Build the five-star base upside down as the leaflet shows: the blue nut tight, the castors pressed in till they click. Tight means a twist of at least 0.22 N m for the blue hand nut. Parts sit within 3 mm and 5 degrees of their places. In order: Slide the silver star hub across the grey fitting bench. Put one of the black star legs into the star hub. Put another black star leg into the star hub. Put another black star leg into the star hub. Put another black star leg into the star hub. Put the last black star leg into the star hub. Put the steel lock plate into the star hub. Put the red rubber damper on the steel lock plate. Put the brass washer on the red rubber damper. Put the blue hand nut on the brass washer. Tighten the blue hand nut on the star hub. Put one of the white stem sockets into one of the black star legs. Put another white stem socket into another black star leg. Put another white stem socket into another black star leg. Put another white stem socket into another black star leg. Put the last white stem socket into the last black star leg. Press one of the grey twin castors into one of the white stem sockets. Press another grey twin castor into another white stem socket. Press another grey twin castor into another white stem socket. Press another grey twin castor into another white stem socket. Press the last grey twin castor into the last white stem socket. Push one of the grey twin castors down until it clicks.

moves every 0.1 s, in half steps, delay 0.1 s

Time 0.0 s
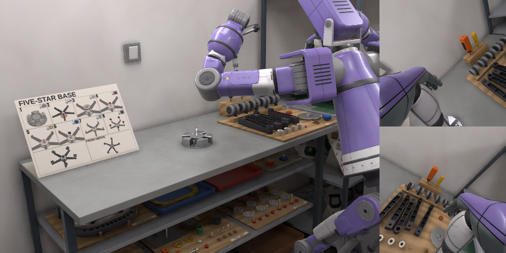C517 R629570694500600500457500590096t515488623i521606624m504606625r487607622e700557701 L536571671500600500543500410096t515512623i521394624m504394625r487393622e515575606

hold
Lt500501499i500498499
Lt500508497i500491496m500495498r500498499
Lt499515492i500485492m500486492r500491495
Lt501520487i500479486m500484489r500485490
Lt501517486i500482485m500485488r500483488
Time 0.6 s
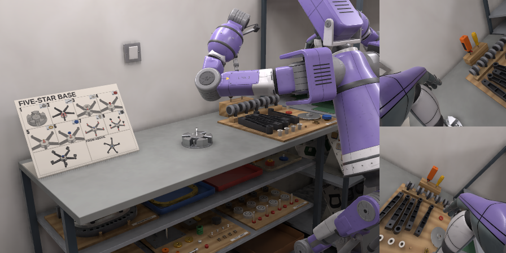C517 R629570694500600500457500590096t515488623i521606624m504606625r487607622e700557702 L536570671500600500543500410096t515520620i521388622m504388623r487390620e515575606

Lt499510491
Lt499504495m500492493r500492494
Lm500495496r500494495
Lm500497498
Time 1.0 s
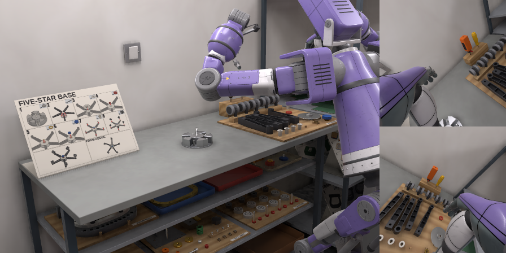C517 R629570694500600500457500590096t515488623i521606624m504606625r487607622e700557701 L536570671500600500543500410096t515536607i521371607m504373610r487373608e515575606

L496494498r500498498
L490484498500498500500
L471484496500494500500e493478480
L450492494500490500500e487470453
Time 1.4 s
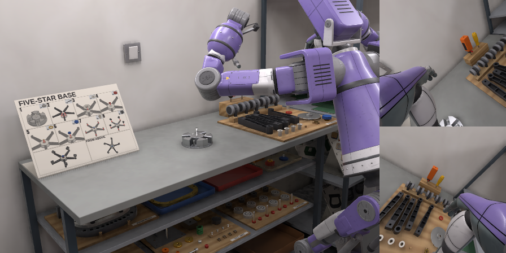C517 R629570694500600500457500590096t515488623i521606624m504606625r487607622e700557701 L535569671500600500544500410096t515536606i521371607m504370608r487369605e514574606

L426498490500486500500e484468430
L408500487500484500500e487470427
L402516485500482500500e491490433
L409542485500484500500e496510444
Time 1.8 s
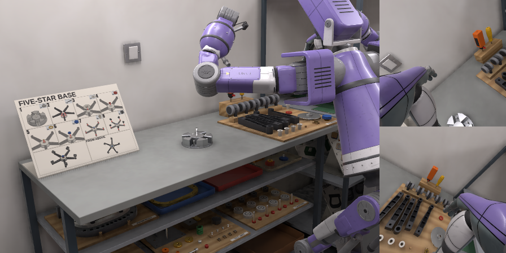C517 R629570694500600500457500590096t515488623i521606624m504606625r487607622e700557701 L521568669500600500552500414096t515536606i521371607m504370608r487369605e512568595

L426570490502488501500e498522443
L442590493502490501500
L463602495500492500500
L474606495500494500500
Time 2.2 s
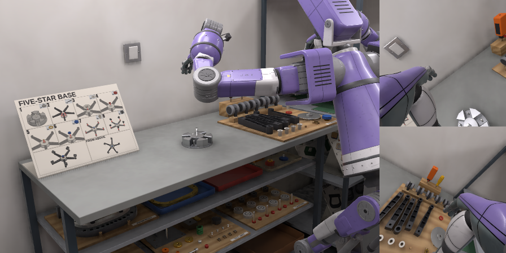C517 R629570694500600500457500590096t515488623i521606624m504606625r487607622e699557702 L505581667500600500560500420096t515536606i521371607m504370608r487369604e512571583

L482608497
L486608496502498501500
L490608498
L494598499
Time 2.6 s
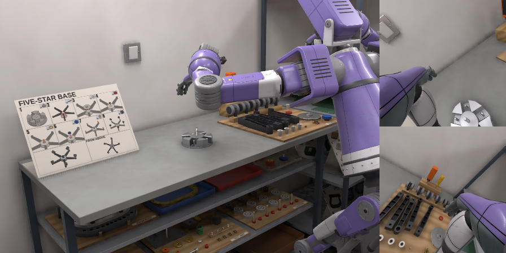C517 R629570694500600500457500590096t515488623i521606624m504606625r487607622e699557702 L501604666500600500562500422096t515536606i521371607m504370608r487369604e513575574

L496588498500498500500
L498574499
L500554500
L500538500
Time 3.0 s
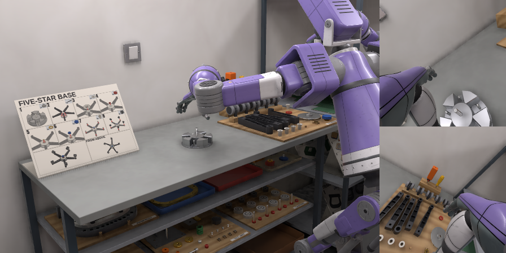C517 R629570694500600500457500590096t515488623i521606624m504606625r487607622e699557702 L500622666500600500563500422096t515536606i521371607m504370608r487369604e513578571

L500522500
hold
hold
L500502500
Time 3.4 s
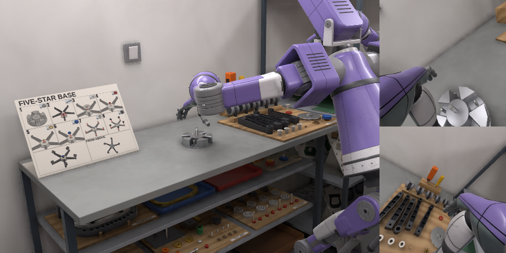C517 R629570694500600500457500590096t515488623i521606624m504606625r487607622e699557702 L500628666500600500563500422096t515536606i521371607m504370608r487369604e514579571

L500510500
L500522500
L502534501
L502542501499502502500
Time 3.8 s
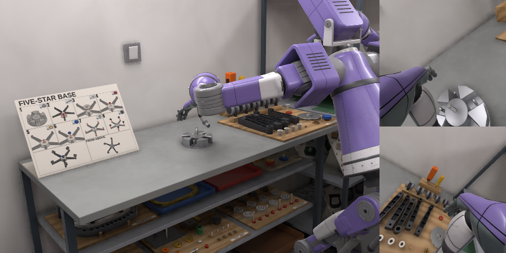C517 R629570694500600500457500590096t515488623i521606624m504606625r487607622e699557702 L500630666500600500563500422096t515536606i521371607m504370608r487369604e514580571

L500544500
L498544499
L500540500
L500534500
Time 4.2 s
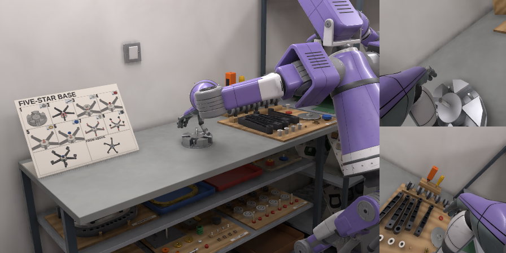C517 R629570694500600500457500590096t515488623i521606624m504606625r487607622e699557702 L500639666500600500562500422096t515536606i521371607m504370608r487369604e514583571

L500526500
L500520500
hold
hold
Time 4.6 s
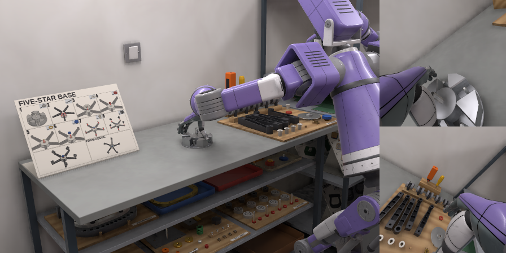C517 R629570694500600500457500590096t515488623i521606624m504606625r487607622e699557702 L500645666500600500562500422096t515536606i521371607m504370608r487369604e514585572

L500500500
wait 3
L500498500
L500486500
L500472500
L500456500
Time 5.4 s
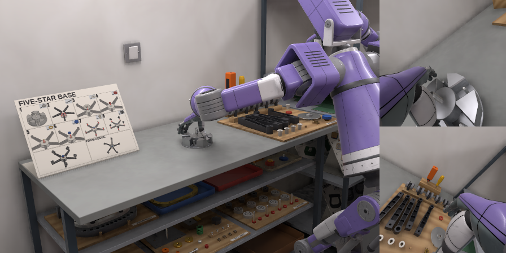C517 R629570694500600500457500590096t515488623i521606624m504606625r487607622e699557702 L500644666500600500562500422096t515537606i521371607m504370608r487369604e514585572

L500444500
L500434500
L500432500
L500440500
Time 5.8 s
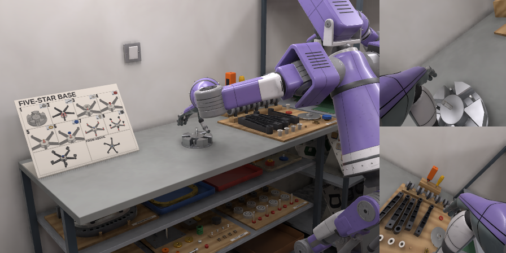C517 R629570694500600500457500590096t515488623i521606624m504606625r487607622e699557702 L500633666500600500562500422096t515537606i521371607m504370608r487369604e514581571

L500454500
L500474500
hold
hold
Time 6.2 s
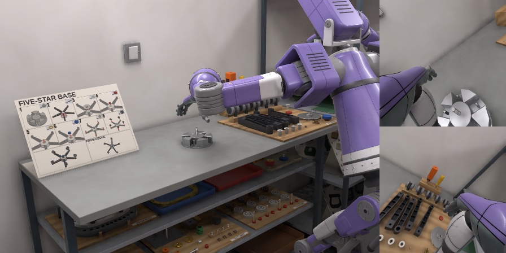C517 R629570694500600500457500590096t515488623i521606624m504606625r487607622e699557702 L500623666499600500562500422096t515537606i521371607m504370608r487369604e514579571

hold
L499492502
L501488503501498498500
L501504503
L500528500
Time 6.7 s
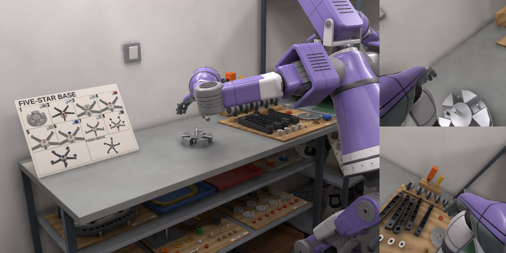C517 R629570694500600500457500590096t515488623i521606624m504606625r487607622e699557702 L500622666500600500563500422096t515537606i521371607m504370608r487369604e514579571

L498534499
L500526500
L500514500
hold
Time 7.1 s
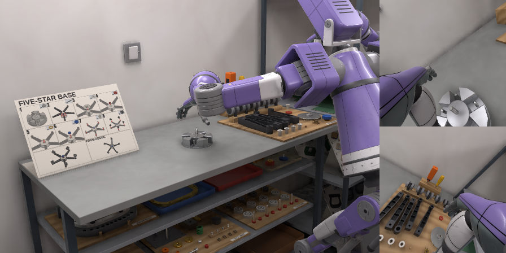C517 R629570694500600500457500590096t515488623i521606624m504606625r487607622e699557702 L500627666500600500563500422096t515537606i521371607m504370608r487369604e514580571

hold
hold
L500512500e499494502
L500524500
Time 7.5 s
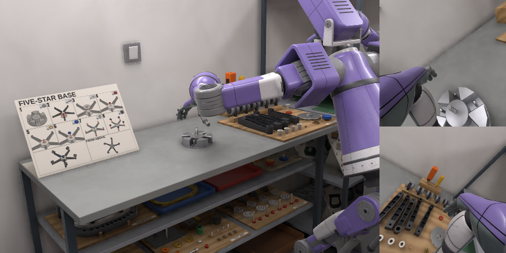C517 R629570694500600500457500590096t515488623i521606624m504606625r487607622e699557702 L500628666500600500563500422096t515537606i521371607m504370608r487369604e514580571

L498532499
L501540498
L501544498
L500546500
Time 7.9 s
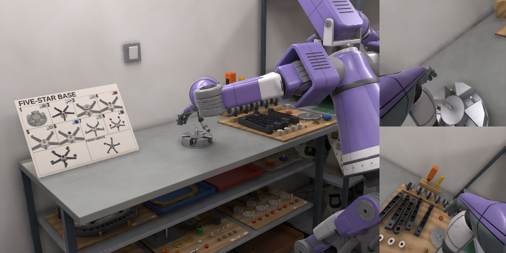C517 R629570694500600500457500590096t515488623i521606624m504606625r487607622e700557701 L500635666500600500563500422096t515537606i521371607m504370608r487369604e514581571

L500540500
L500534500
L500524500
L500518500
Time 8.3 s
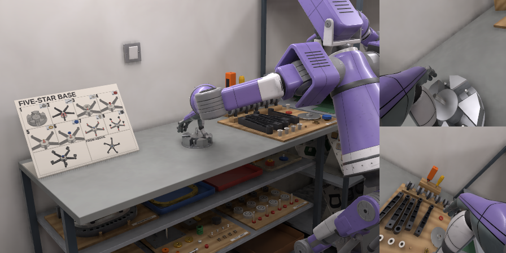C517 R629570694500600500457500590096t515488623i521606624m504606625r487607622e700557702 L500643666500600500563500422096t515537606i521371607m504370608r487369604e514584572

L500510500
L500504500
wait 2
Li500505504m500505504r500505505
hold
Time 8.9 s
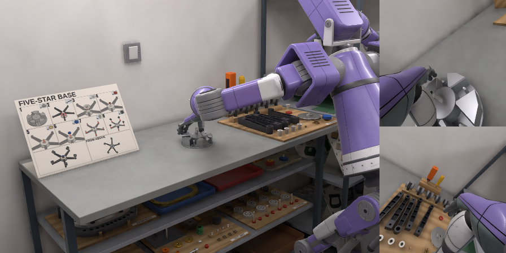C517 R629570694500600500457500590096t515488623i521606624m504606625r487607622e700557701 L500645666500600500563500422096t515537606i521371607m504370608r487369604e514585572

Lm500505504r500506505
Li500503503m500505504r500507505
Li500503503m500504504r500507505
Li500503503m500504504r500506504
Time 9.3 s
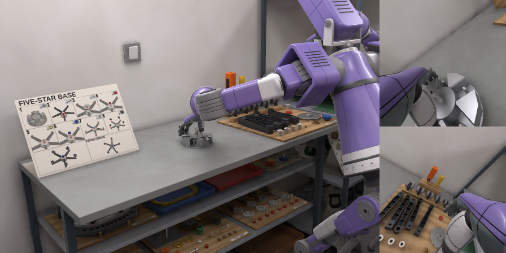C517 R629570694500600500457500590096t515488623i521606624m504606625r487607622e700557701 L500645666500600500563500422096t515537606i521376611m504376613r487376611e514584572

Li500504504m500505504r500505504
Li500505504m500506504r500505503
Li500506504m500506504r500505503
Li500501500m500506503r500506503
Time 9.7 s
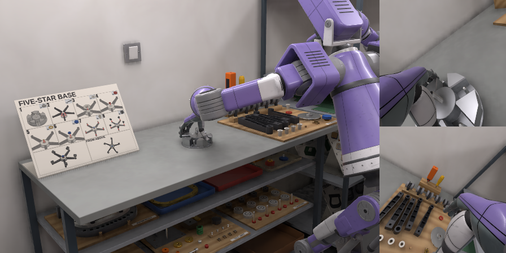C517 R629570694500600500457500590096t515488623i521606624m504606625r487607622e700557701 L500645666500600500563500422096t515537606i521379615m504382619r487384616e514584572

Lm500506503r500505503
Lt500495504i500506503m500502500r500502501
L503502499500502500500i500507504m500502500
L503502499500506500500t500494504m500503500
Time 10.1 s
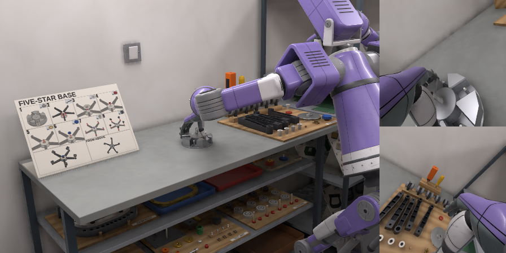C517 R629570694500600500457500590096t515488623i521606624m504606625r487607622e700557701 L500645666500600500563500422096t515536606i521381616m504385621r488390619e514584572

L506502501498510499500t500497502i500505503
L508502501500514500500t499498501
L510504502500518500500i501505502
L512504503500522500500
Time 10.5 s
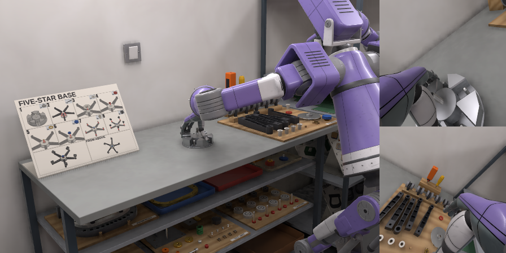C517 R629570694500600500457500590096t515488623i521606624m504606625r487607622e700557701 L500644666500600500558500419096t515534608i520382617m504386620r488389619e514584571

L516504504500526500500
L516504504500530500500
L518504503500532500500
L518504503500534500500
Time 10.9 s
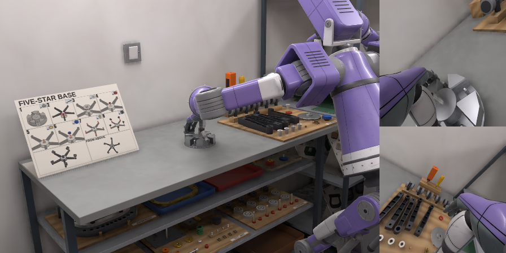C517 R629570694500600500457500590096t515488623i521606624m504606625r487607622e700557702 L503645667500600500543500410096t515535607i520383617m504386620r488389619e514583571

L518504503500534500500i501502501
L516504504500532500500
L516504504500530500500
L516504504500528500500
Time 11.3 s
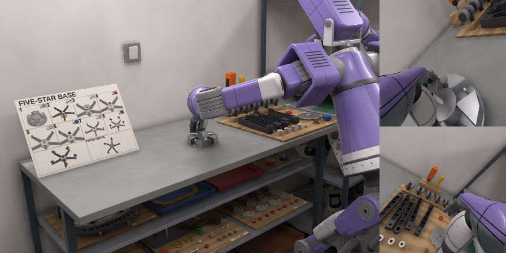C517 R629570694500600500457500590096t515488623i521606624m504606625r487607622e700557702 L506645668499600500522500402096t515535607i520383617m504386620r488389619e514583571

L512504503500522500500
L510504502500518500500
L507504503501514498500i500501501m501502501
L506502502501510498500i500502501
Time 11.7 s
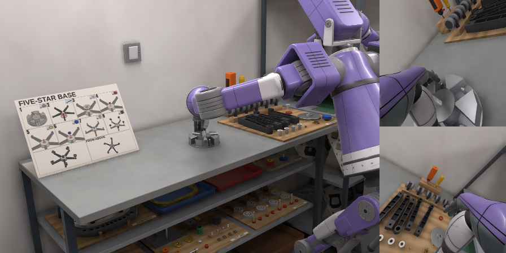C517 R629570694500600500457500590096t515488623i521606624m504606625r487607622e700557702 L508645668499600499506500400096t515535607i521384618m503386620r487389619e514583571

L504502502500508500500t498498502
Li500502501
Lm501503501
L499502502
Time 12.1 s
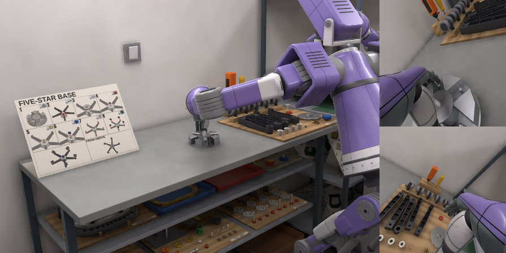C517 R629570694500600500457500590096t515488623i521606624m504606625r487607622e700557701 L509645668499600499501499400096t515536607i521386619m504386621r487389619e514584572

Lt498497502i500501501
Lt499498501m500501500
Lt500499500i500500499m500499500
Lt500500499i500498498m500499499r500499499
Li500497498m500498499r500498499
Li500496498m500497498r500497498
Lt499500501i500496498m500497498r500496498
